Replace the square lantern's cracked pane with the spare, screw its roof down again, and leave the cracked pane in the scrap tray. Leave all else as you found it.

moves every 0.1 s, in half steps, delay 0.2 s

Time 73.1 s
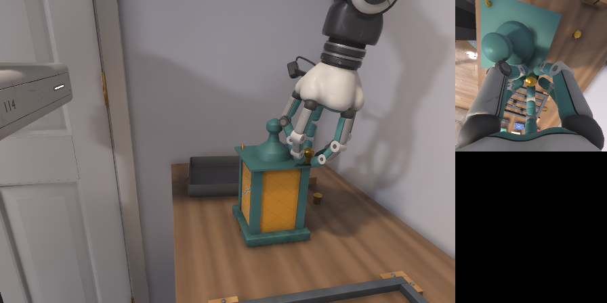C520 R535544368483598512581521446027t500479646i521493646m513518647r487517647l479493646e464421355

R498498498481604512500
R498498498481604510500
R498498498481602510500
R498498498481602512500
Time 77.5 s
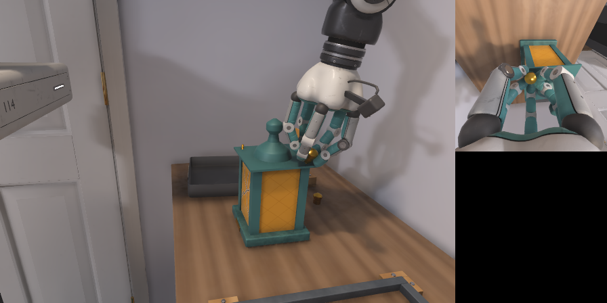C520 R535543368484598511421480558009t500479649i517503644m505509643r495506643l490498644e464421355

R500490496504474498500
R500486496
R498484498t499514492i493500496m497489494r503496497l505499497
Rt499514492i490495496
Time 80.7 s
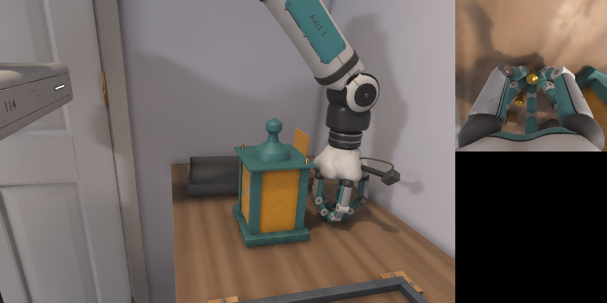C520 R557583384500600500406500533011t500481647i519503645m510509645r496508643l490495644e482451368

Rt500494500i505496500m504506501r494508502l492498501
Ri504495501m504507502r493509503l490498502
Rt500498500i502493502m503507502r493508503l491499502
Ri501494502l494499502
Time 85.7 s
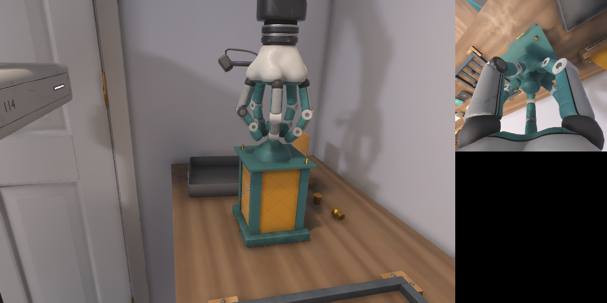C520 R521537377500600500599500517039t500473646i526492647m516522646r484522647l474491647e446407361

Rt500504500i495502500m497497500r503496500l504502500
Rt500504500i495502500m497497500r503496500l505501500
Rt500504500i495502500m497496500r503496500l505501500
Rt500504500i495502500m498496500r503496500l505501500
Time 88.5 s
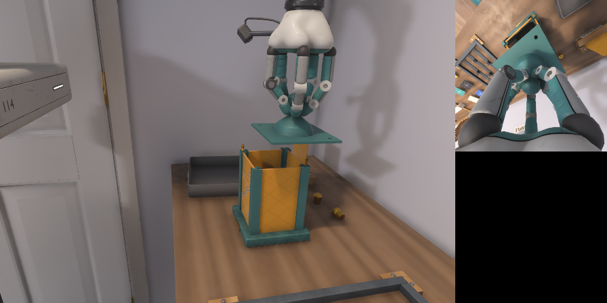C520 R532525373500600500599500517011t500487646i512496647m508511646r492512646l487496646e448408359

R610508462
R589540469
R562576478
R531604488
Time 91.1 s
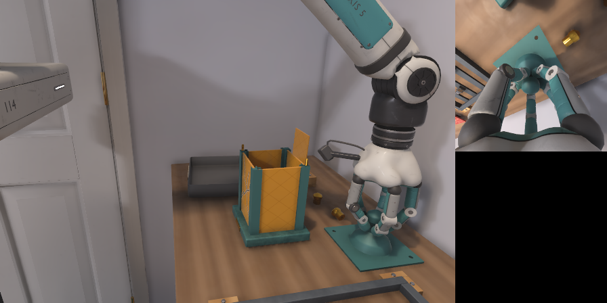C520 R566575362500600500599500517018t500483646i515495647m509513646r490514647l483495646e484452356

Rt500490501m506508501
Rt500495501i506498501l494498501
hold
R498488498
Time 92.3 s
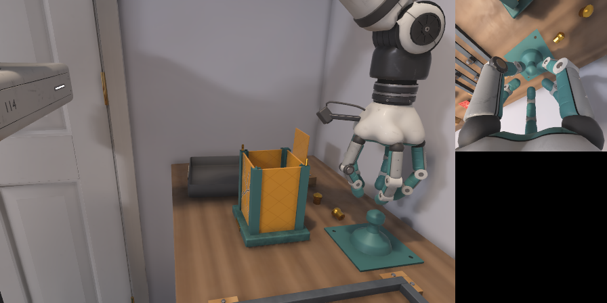C520 R563555363500600500599500517043t500470647i528491647m517523646r483524647l472491646e478439356

R471416508
R480446504
R492476501
hold
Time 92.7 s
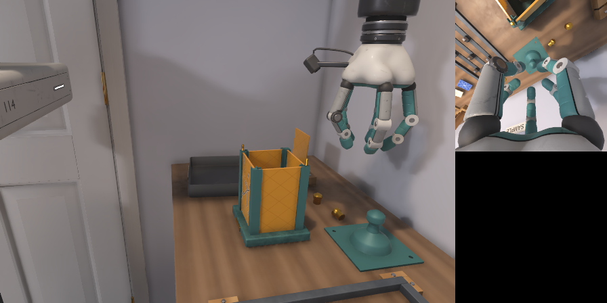C520 R556535365501600500599499517043t500470647i528491647m517523646r483524647l472491646e468424357

hold
R498498498
hold
Rt500491503i513496504m505507503r495507503l488496504
Rt500473506i542486504m517523506r483522506l462488505
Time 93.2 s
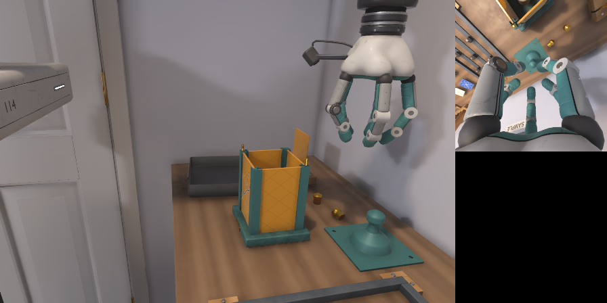C520 R556534365500600500599500517043t500470647i528491647m517523646r483524647l472491646e466423357

Rt500453503i564479495m525535504r473537503l436479496
Rt500453498i568478481m530541498r472538498l437479486
Rt500466494i546485479m522530494r479529494l456486483
Rt500483495l478493486
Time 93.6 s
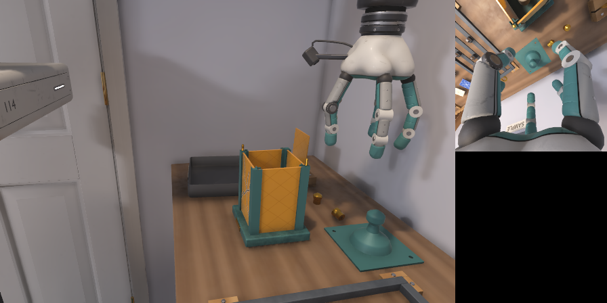C520 R556534365500600500599500517110t500435652i576475650m536549652r463550652l425476651e466423357

Ri511496491l489497492
Rr498503499l495498496
Rl495498495
R494498499t500506500m499498500r501499500l493498494
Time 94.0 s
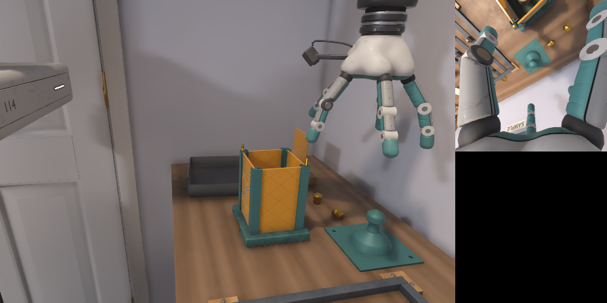C520 R556534365500600500599500517158t500410647i612463630m553573647r448572647l394466635e466423357

R472498503t500510500m497495500r503495500
R447496509t500512500m495493500r505493500
R419494514t500510500m494492500r506492500
R403494518t500507500m494492500r506492500
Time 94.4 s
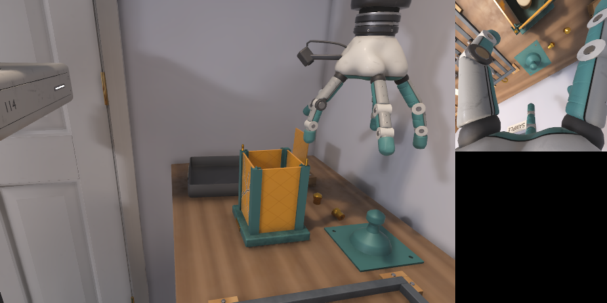C520 R551534366500600500599500517150t500419647i613463629m550568647r451568647l387464629e463419357

R396496519t500505500m493492500r506491500
R394496519t500504500m493491500r506491500
R396496519t500505500m493491500r506491500
R401496518t500506500m493491500r507492500
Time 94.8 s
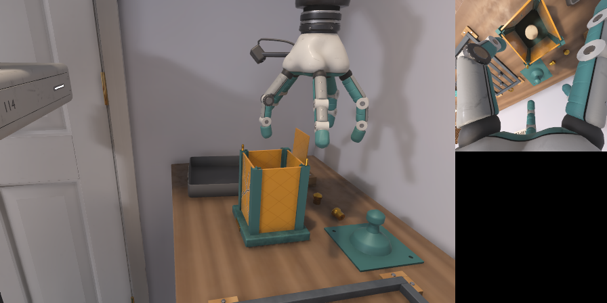C520 R532533370501600500599499517130t500427647i613463629m543559647r457559647l387464629e452411358

R417496514t500507500m493491500r507491500
R437496510t500507500m493491500r507491500
R464498504t500508500m493490500r506491500
Rt500508500m493490500r507491500
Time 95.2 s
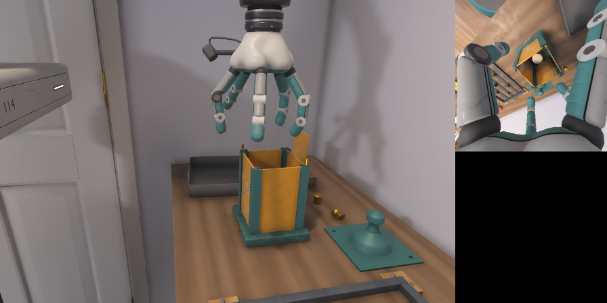C520 R512533374501600500599499517107t500435647i613463629m535548647r465548647l387464629e438403359

Rt500508500m493490500r507491500
Rt500508500m493490500r507490500
Rt500509500m493490500r507490500
Rt500510500m493490500r507490500
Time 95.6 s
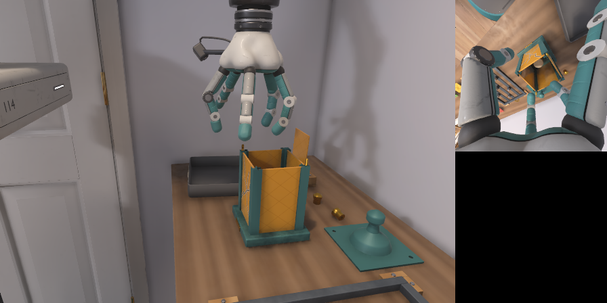C520 R510533375500600500599500517082t500444647i613463629m526537647r473538647l387464629e436402359

Rt500511500m493490500r507490500
Rt500511500m493490500r507490500
Rt500511500m493490500r507490500
Rt500511499m497495499r504495499
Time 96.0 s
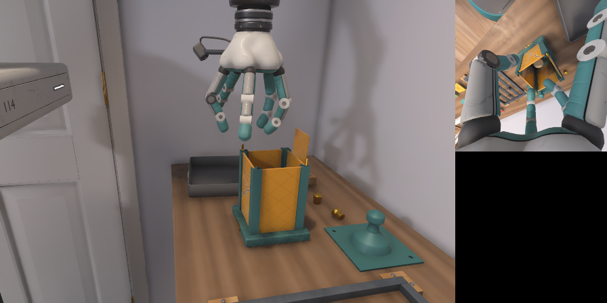C520 R510533375500600500599500517055t500457647i613463629m518525647r481526647l387464629e436402358

Rt500511499m496495499r504494499
Rt500511500
R498506498t500511500m498498500r502497500
R500524498t500503499m498497499r503496499l501500500
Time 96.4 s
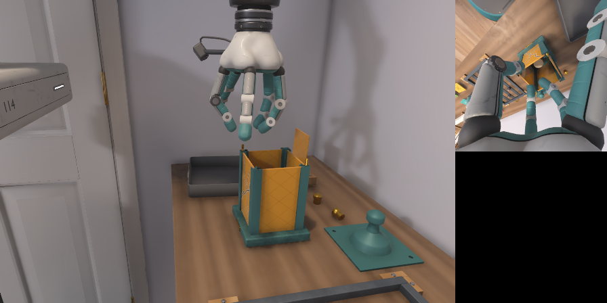C520 R510533375500600500599500517033t500471646i613463629m513518646r487518647l387464629e436402358

R500544496502498500500t500501500m500500501r501500500l500499500
R500554496t500502500
R500556498t500505498i499500501m498497498r502497498l500500501
R498548498t500500501i500501500m500500499r499500500l500501500
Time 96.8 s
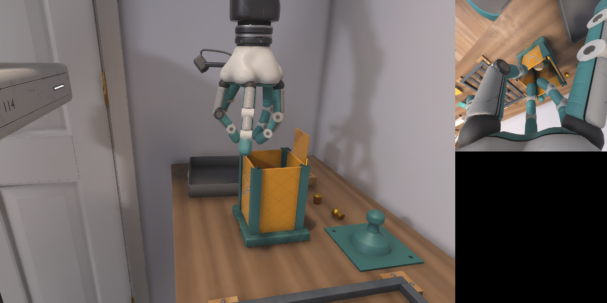C520 R510539375500600500598500518026t500476646i613463629m511516647r489516646l387463629e439404359

R498538498t500499500i500501500r499500500
R498532498t500504499i499500501m498497499r502497499l501500500
R498526498t500510495i497500502m495493496r505493496l502501502
R498514498t500510495i495501504m495492496r506493496l505501504
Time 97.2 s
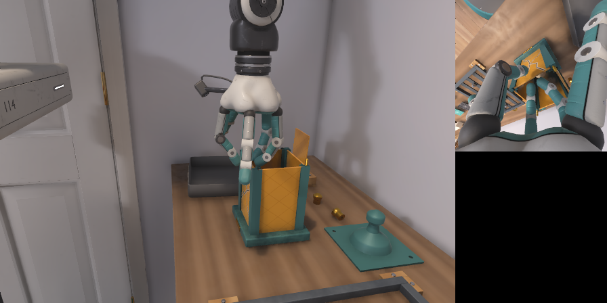C520 R510550375500600500598500518024t500478646i611465631m511516646r489515646l390464632e447408361

Rt500497502i503499497m503503502r498504502l496499496
Rl496499497
Rt500495504m502504503r498503503l493498493
Rt500502501m498499501r501498501
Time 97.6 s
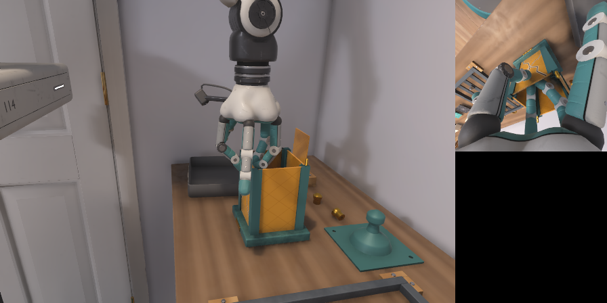C520 R510553375500600500598500518014t500484644i609464632m509512644r492512644l394466635e449409361

Rt500504500
Rt500505500m497496500r503496500l498499498
Rt500504500m497496500r503496500
Rt500504500m497496500r503496500
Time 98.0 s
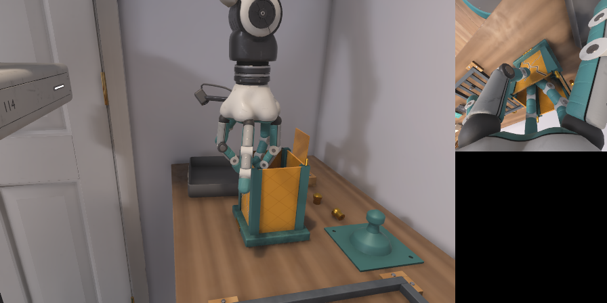C520 R510552375500600500598500518014t500485646i613463629m509512646r491512647l388464629e449409361

Rt500504500m497496500r503496500
Rt500504500m497496500r503495500
Rt500504500m496495500r505495501
Rt500505500m495494501r505495501
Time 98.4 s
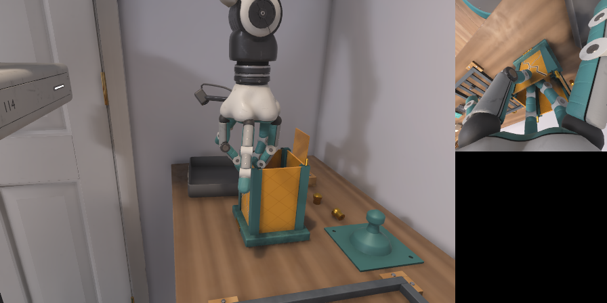C520 R510552375500600500598500518005t500490646i613463629m507508647r493508648l387463629e449409361

Rt500505497i499500501m494494497r505495495l501500501
Rt500512492i495502505m491490490r509489489l503501503
Rt500518486i494502505m488485484r513485484l506502505
Ri494502505l506502505
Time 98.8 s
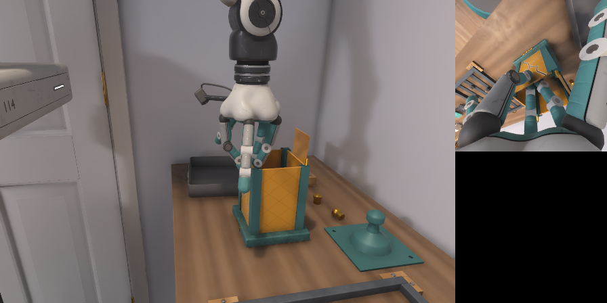C520 R510552375500600500598500518001t500492646i612463630m506506649r494506648l388464630e449409361

Rt500517488i494502505m488485487r513484487l506502505
Rt500517489i494502505l506502505
Ri494502505l506502504
Ri494502504m488485488l506502504
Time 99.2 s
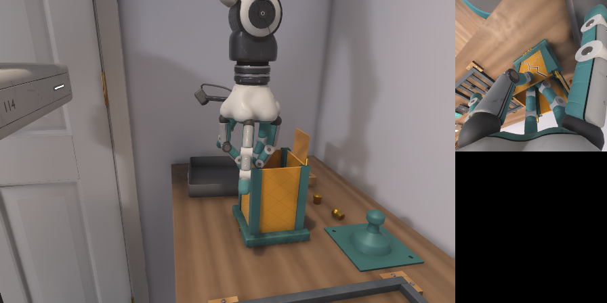C520 R510553375500600500598500518000t500493645i605466636m506506647r494506647l394466635e449409361

Ri497501502l506502504
R500494496l507502504
R500484496i498501501l507502504
R498474498l507502504
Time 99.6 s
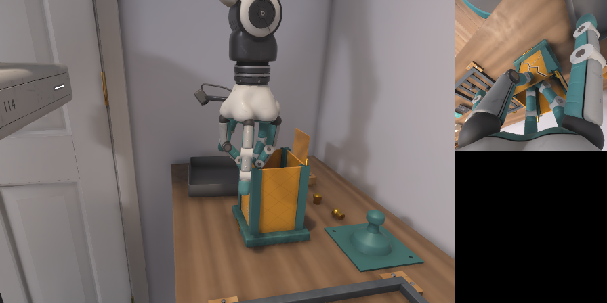C520 R510552375500600500598500518000t500493645i599468640m506507647r494506648l401468640e449409361

R498464498i497501502l505502503
R498452498i496501502l504502502
R500432498
R500418498
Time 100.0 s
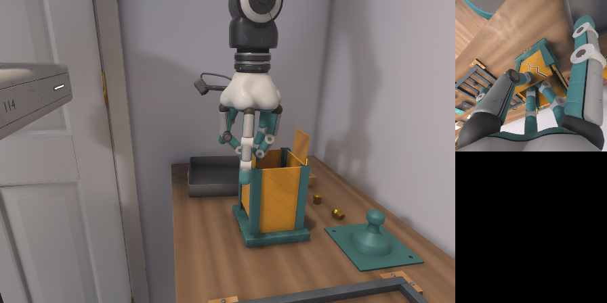C520 R510546375500600500598500518000t500493645i597469642m506507647r495506648l409470644e446407360

R498414496i498501501m488485488r513483486
R498414496
R500414498i498501501
R500414500500502502500
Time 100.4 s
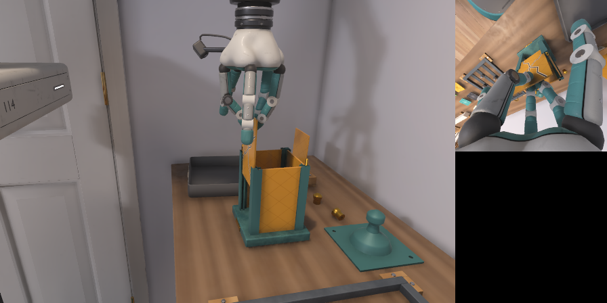C520 R510529374500600501598500518000t500493645i593470644m506507647r495506648l411471645e435402358

R497416506500508502500
R493430523502524502500i498501501m488486489
R487458558504554501500
R482484585506578503500
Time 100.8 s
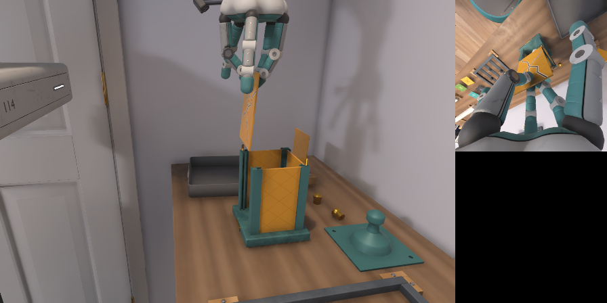C520 R510510377500600501600500509000t500493645i591471645m506507647r495506648l411471645e423397356

R480502599509588505500
R478514601511590505500
R476528602513588506500
R474540600515582508500
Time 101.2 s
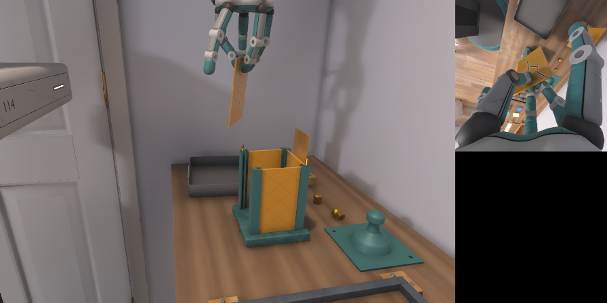C520 R506509395499600506590503457000t500493645i590471645m506507648r494506648l411471645e423398359

R471552596515574510500
R471560592515566510500
R473564590518564512500
R472566586516562512500
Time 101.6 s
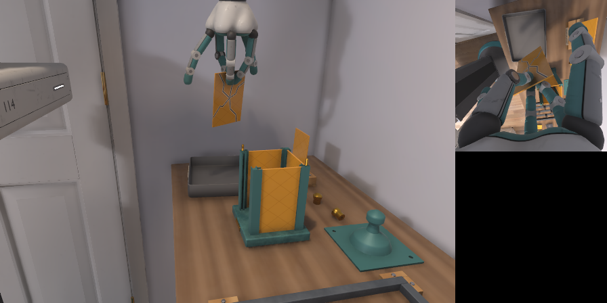C520 R501518417499599516551514415000t500493645i590471645m506507648r494506648l411471645e427399365

R477572573514552512500
R482576555511538511500
R491566527507522505500
R497550506
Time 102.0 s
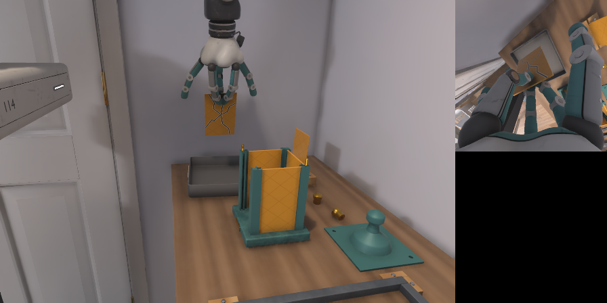C520 R496535437498596526509526404000t500494645i590471645m506507648r494506648l411471645e436406376

R498526496
Rt501517488i499500500m488487489r514482485
hold
hold
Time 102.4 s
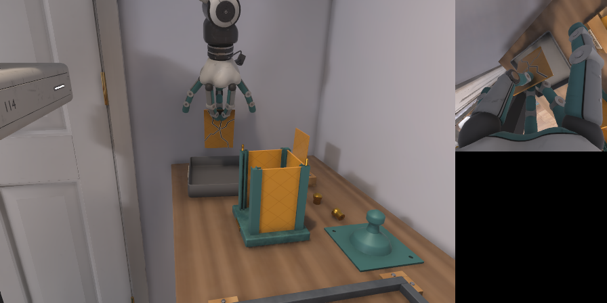C520 R496542438499596527505527404000t500494645i590471645m506507648r494506648l411471645e440408379

hold
R500522502502498500500
R499544506504494500500
R499554504
R498550500
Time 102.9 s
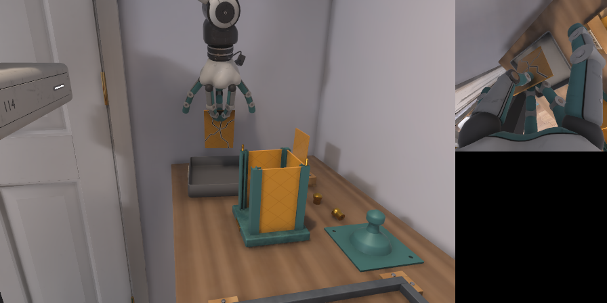C520 R496544438499596528506528404000t500494645i589471645m506507648r495506648l411471645e441409380

R498540498
R498528498
R498518498
R500514496t501513492m491490493r511486489
